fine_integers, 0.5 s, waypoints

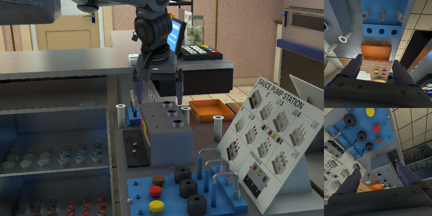R 361 -341 280, 11 35 -93, -95 30 0, 94. L 490 329 262, 37 -6 -93, 15 99 0, 80. Base. Camera 217 -1286 561, 15 94 -31, 99 -16 -2
36089,-34063,28046,-16718,22743,3119,9400,49018,32912,26247,2069,27501,-427,7985,0,0,0

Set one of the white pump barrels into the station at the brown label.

36096,-34106,28020,-16721,22746,3115,9400,52760,15926,16309,3737,29236,-344,5500,6,-6,1
